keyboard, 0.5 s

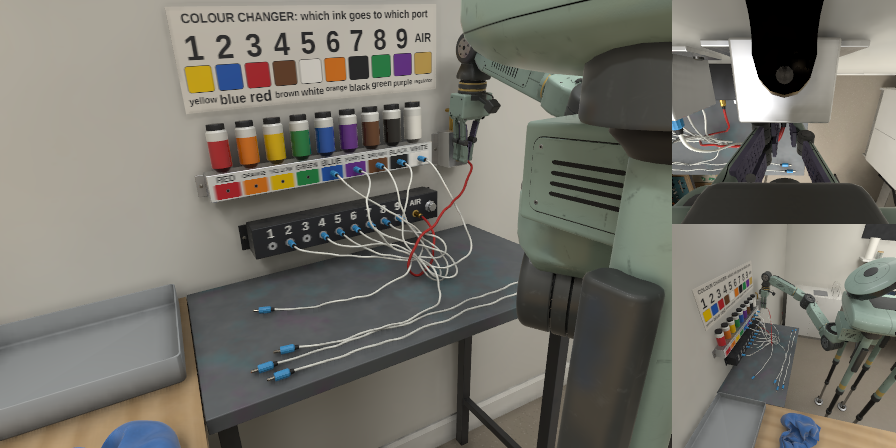R 310 191 998, -5 99 10, 92 1 40, 12. Base. Camera 416, -3 33 94, 100 8 0

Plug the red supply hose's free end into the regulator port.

> d1 z15
